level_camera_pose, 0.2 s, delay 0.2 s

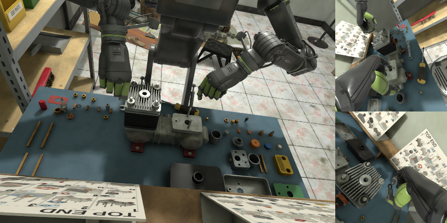R -56 437 429, -6 100 -4, 27 -2 -96, 4, tips 18 33 106, 18 60 108, 6 44 68, -10 41 60, -21 40 54. L 233 480 518, 0 100 0, 95 0 30, 39, tips 15 -10 124, 15 -84 125, 7 -43 74, -10 -40 66, -21 -39 60. Base. Camera 662, 13 74 66, 98 -18 0
R486609357494600496527498404004t500500500i500500500m500500500r500500500l500500500 L558620380500600500595500530039t500500500i500500500m500500500r500500500l500500500 B500500500

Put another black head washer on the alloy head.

R493610356494600495531497405001t500501499i500497498l501500500 Lt500501501m500500499r500500499
